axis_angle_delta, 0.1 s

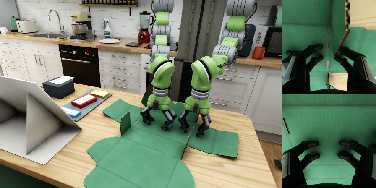R 545 -26 861, 1 1 -100, 2 100 1, 47, tips 18 -31 131, 18 32 130, -18 30 131, -18 -32 131. L 526 119 877, 0 0 -100, 2 100 0, 33, tips 18 25 146, 18 -24 145, -18 -24 146, -18 24 146. Base. Camera 1143 163 1309, -82 -37 -44, -43 90 3

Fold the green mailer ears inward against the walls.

right position: -0.4 -0.2 -1.2; rotation: -0.36 0.91 0.22 0.6; gripper: 4.9; thumb: 0.0 -0.2 0.1; index: 0.0 0.0 0.2; middle: 0.0 0.0 0.0; ring: 0.0 0.2 0.1
left position: 0.9 0.1 0.4; rotation: 0.01 0.43 -0.90 0.3; gripper: 4.0; thumb: 0.1 0.5 0.3; index: 0.0 -0.1 0.1; middle: 0.0 -0.9 0.3; ring: 0.0 0.5 0.2
base: 0.0 0.0 0.0
